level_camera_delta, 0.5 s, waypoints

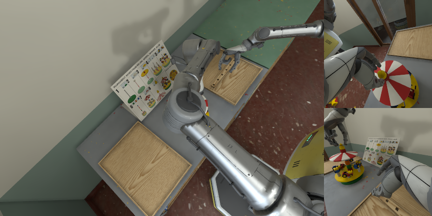R 263 839 652, -31 75 -58, -95 -17 27, 29, tips 13 20 134, 17 81 136, 7 47 80, -11 43 71. L 50 746 424, -3 100 0, -13 -1 99, 38, tips 14 -23 134, 25 -77 135, 6 -78 135, -11 -46 64. Base. Camera 1013, -11 89 45, 99 13 0

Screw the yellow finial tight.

R500500499500500500499t500500500m500500500r500500499 L458452426500500500517t499508501i500491500m501492500r500503507 B500500500
